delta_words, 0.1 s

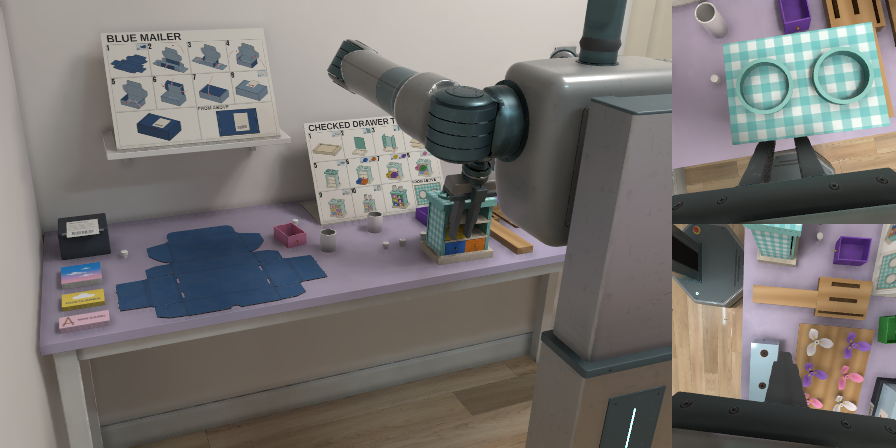R 586 542 1731, 0 100 0, -30 0 95, 0. L 320 675 1526, -8 97 23, 95 0 33, 30. Base. Camera 762, 1 39 92, 100 -1 0

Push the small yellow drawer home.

R right 0 L right 6 up 18 near 18 tipaway 0 B500500500
